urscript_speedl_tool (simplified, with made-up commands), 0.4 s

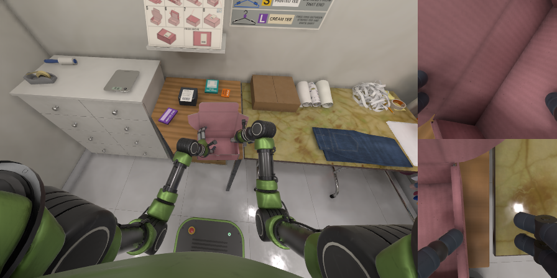R 186 717 460, 17 91 39, 98 -18 0, 49, tips 0 -32 144, 12 34 147, -12 34 146. L 2 740 491, 27 48 83, 47 69 -55, 114, tips 0 66 145, 12 -64 146, -12 -65 146. Base. Camera 1543, 0 84 55, 100 0 0

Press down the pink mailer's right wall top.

right: speedl(in_tool([0.052, 0.078, -0.021, 0.62, -0.25, 0.18]), a=5)
right: rq_move(78)
right: set_thumb([0.000, -0.032, 0.000])
right: set_index([0.000, 0.020, 0.000])
right: set_middle([0.000, 0.020, 0.000])
left: speedl(in_tool([0.000, 0.000, 0.002, 0.00, 0.00, 0.00]), a=5)
left: rq_move(1)
left: set_thumb([0.000, 0.000, 0.000])
left: set_index([0.000, 0.000, 0.000])
left: set_middle([0.000, 0.000, 0.000])
set_base([0.000, 0.000, 0.000])
